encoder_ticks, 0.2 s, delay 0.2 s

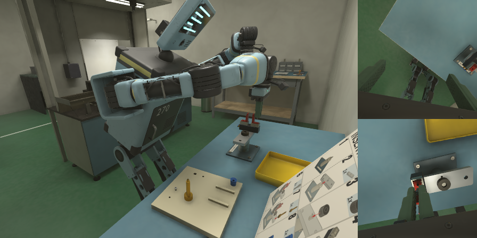R joints 125 -8 -88 62 -82 95 75, 508 103 165, -1 0 -100, -8 -100 0, 7. L joints 146 64 -87 114 -64 112 -102, 389 320 295, 0 1 -100, 38 -93 -1, 110. Torso joints 417. Base. Camera 625 -714 434, -51 79 -34, 85 53 -4
3469,1957,1048,2756,1120,3131,2903,7,3708,2772,1063,3349,1321,3320,892,110,417,0,0,2048

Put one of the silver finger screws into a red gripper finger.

3463,1959,1045,2761,1114,3123,2905,5,3707,2772,1063,3349,1321,3320,892,110,417,0,0,2048
